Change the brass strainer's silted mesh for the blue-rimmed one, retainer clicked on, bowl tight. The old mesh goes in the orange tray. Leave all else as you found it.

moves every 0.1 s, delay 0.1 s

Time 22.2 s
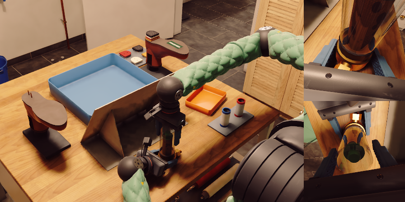C537 R516723483500600500441500581070e617667557 L518747484561542568574500433068e517754329

R500499499501555500500
R500499499500556500500
R501499499500556500500
R501499499500557500500
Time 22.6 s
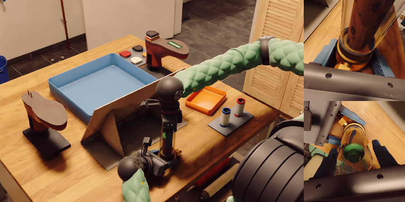C537 R516723482500600500518500598070e618676555 L518747484561542568574500433068e517754329

R501499500501556500500e503518493
R501499500501556500500
R500499499501555500500
R501499499500556500500
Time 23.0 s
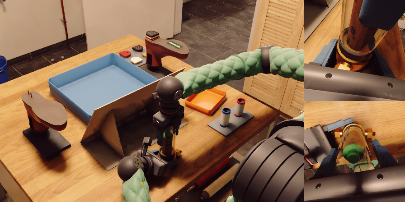C537 R516723483500600500584500555070e620684551 L518747484561542568574500433068e517754329

R501499499500557501500
R501499499500557500500
R500499499500556500500
R500499499501544500500e500517491
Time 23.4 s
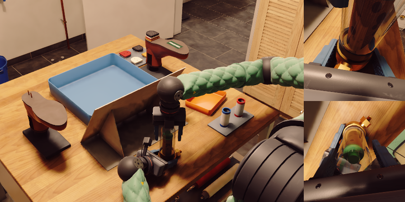C537 R516723482500600500597500477070e621694546 L518747484561542568574500433068e517754329

R501499499501523500500
hold
hold
R501499500500499500460
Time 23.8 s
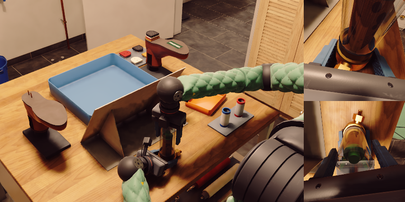C537 R516723482500600500586500448070e621696545 L518747484561542568574500433068e517754329

R501499500500500500460
R500499499500500500460
R501499499500500500490
R501499499500487500490
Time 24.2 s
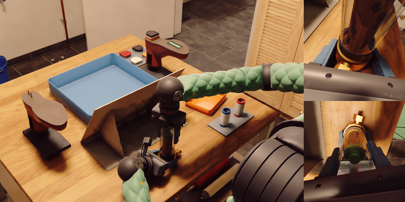C537 R516723483500600500586500449056e621696545 L518747484561542568574500433068e517754329

R501499499500466500490
R501499499500450500500
R501499499500445500500
R501499498500444500500
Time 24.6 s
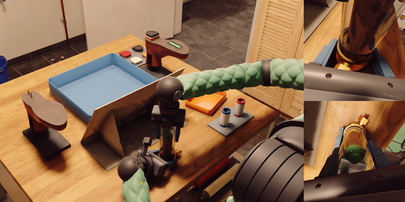C537 R516723483500600500600500498057e620689549 L518747484561542568574500433068e517754329

R502499498500444500500
R502499499500443500500
R502499499500443500500
R502499499500443499500
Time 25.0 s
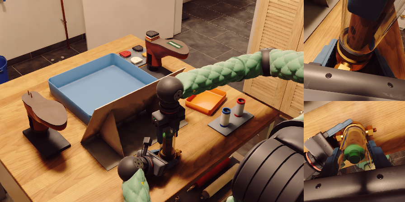C537 R516723483500600500570500572056e619679553 L518747484561542568574500433068e517754329

R502499499500444499500e495477508
R503499499500443500500
R503499499500443500500
R503499500500444499500
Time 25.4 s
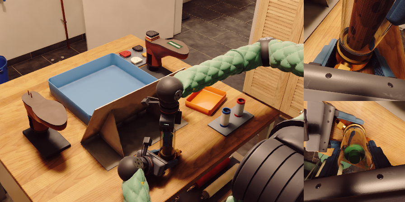C537 R516723482499600500497500600056e618671556 L518747484560542568574501433068e517754329

R502499500501443499500
R502499500501444499500
R502499500501443499500
R502499501501444499500e495480505
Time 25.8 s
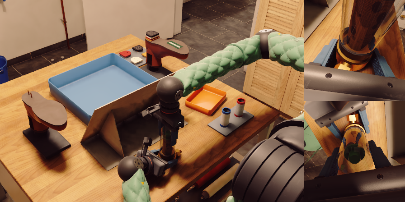C537 R516723482500600500425500566056e616663558 L518747484561542568574500433068e517754329

R502499501501443500500
R502499501501443500500
R502499501501443500500
R501499501501443499500
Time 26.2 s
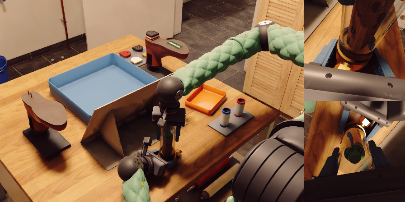C537 R516723482499600500401499489056e614656560 L518747484561542567574500433068e517754329

R501499501501444500500
R501499501501443500500
R501499501501444500500e494482502
R501499501501444500500
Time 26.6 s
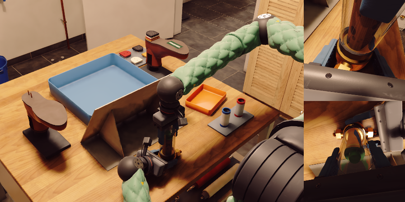C537 R516723482500600500448500414056e612649561 L518747484561542568574500433068e517754329

R500499501501444500500
R500499500500443500500
R500499500500443500500
R500499500500456500500
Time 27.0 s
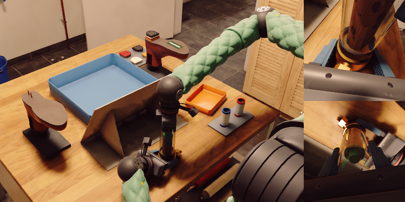C537 R516723482500600500517500401056e611643561 L518747484561542568574500433068e517754329

R500499500500478500500
hold
hold
R500499499500500500514
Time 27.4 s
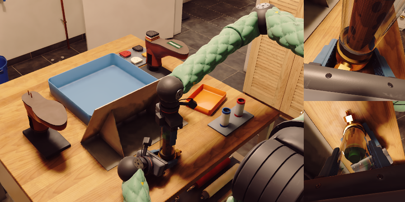C537 R516723482500600500546500411056e610641561 L518747484561542568574500433068e517754329

hold
hold
hold
R501498499500504500500
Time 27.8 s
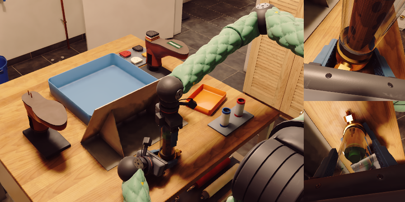C537 R516723482500600500546500411070e610641561 L518747484561542568574500433068e517754329

R501498499500523500500
R501499499500544500500e502511499
R501499500500554500500
R501499500501555500500
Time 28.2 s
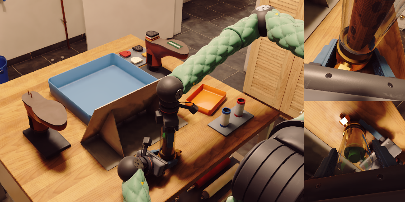C537 R516723482500600500496500400070e611644561 L518747484561542568574500433068e517754329

R501499499501557500500
R500499499500557501500
R501499500500556501500e504515498
R501499500500557500500
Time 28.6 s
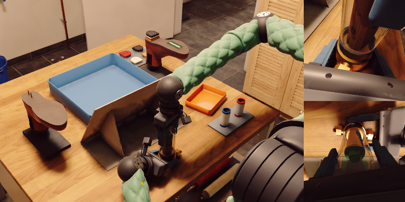C537 R516723483500600500417500444070e613651560 L518747484561542568574500433068e517754329

R501499499500555500500
R501499499500555500500
R501499499500556500500
R500499499500556500500
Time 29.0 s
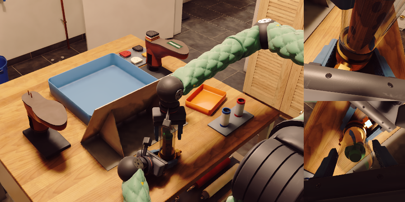C537 R516723483500600500402500521070e615658559 L518747484561542568574500433068e517754329

R500499499500557501500e503517496
R501499499501556501500
R501499499500556500500
R501500499500557500500
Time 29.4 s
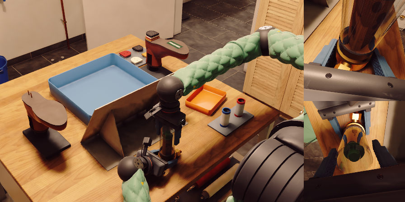C537 R516723482500600500449500586070e616665558 L518747484561542568574500433068e517754329

R500499500500557500500
R501499499500556500500
R501499499500556500500e502517494
R501499499501555500500
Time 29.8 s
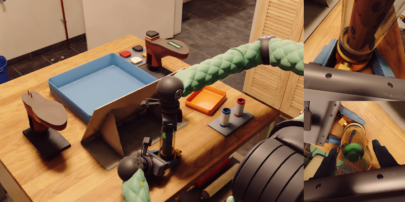C537 R516723482500600500518500598070e618673555 L518747484561542568574500433068e517754329

R500499499501555500500
R501499499500557500500
R501499499500557500500
R501499500500557500500
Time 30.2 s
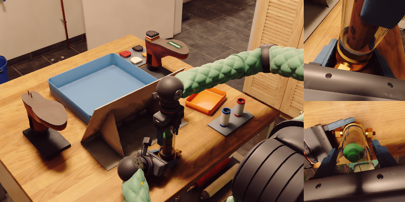C537 R516723482500600500583500555070e620682552 L518747484561542568574500433068e517754329

R500499499501557500500
R500499499501557500500
R501499499500557500500
R501499499500552500500e502520489
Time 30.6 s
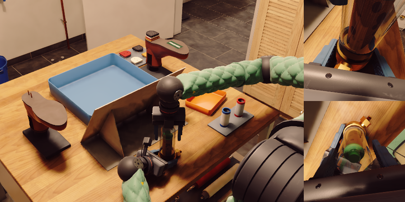C537 R516723482500600500597500476070e621692547 L518747484561542568574500433068e517754329

R501499499500533500500
hold
hold
R501499500501500500460
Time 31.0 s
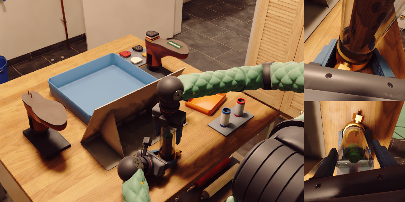C537 R516723482500600500586500449070e621695545 L518747484561542568574500433068e517754329

R501499500501500500460
R500499499500500500460
R501499499500499500490
R501499499500496500490
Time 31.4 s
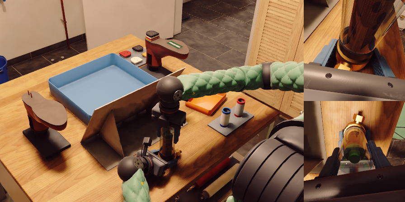C537 R516723483500600500586500449056e621695545 L518747484561542568574500433068e517754329

R501499499500478500490
R501499499500459500500
R501499499500447500500
R501499499500445500500
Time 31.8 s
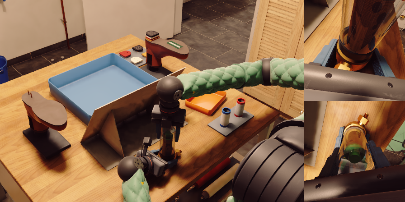C537 R516723483500600500600500495056e620689549 L518747484561542568574500433068e517754329

R501499499500445500500
R502499498500445500500
R502499499500445500500
R502499499500446500500
